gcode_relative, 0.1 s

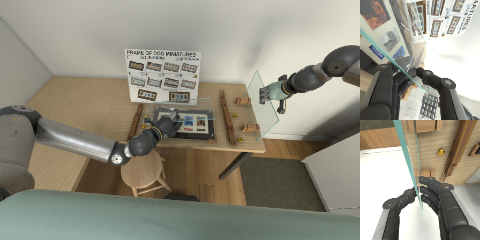R 619 -374 175, 50 0 -87, 1 100 0, 0, tips 0 -9 144, 23 5 146, 0 5 146, -23 5 145. L 503 40 137, 80 -46 -37, 33 -18 93, 0, tips 0 0 137, 23 -20 146, 0 -13 146, -23 -8 145. Base. Head 4 54. Camera 128 3 646, 58 4 -82, 7 -100 0

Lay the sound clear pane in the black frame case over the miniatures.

T1 G91 G1 X-0.1 Y0.5 Z0.3
T2 G91 G1 X-0.6 Y22.7 Z-2.3 A0.5 B-0.5 C-0.5 S0.0
T2 M100 (thumb) 0.0 0.0 -1.5
